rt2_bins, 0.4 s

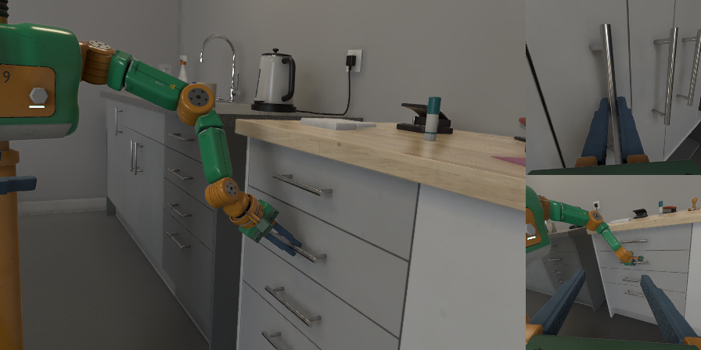R 342 -105 260, -12 99 -7, 96 10 -25, 80. L 386 476 33, 27 75 -60, -21 -56 -80, 12. Camera 980 -339 383, -64 75 -18, 75 66 6

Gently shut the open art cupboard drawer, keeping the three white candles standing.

0 129 130 128 128 128 128 0 128 131 127 129 127 128 163
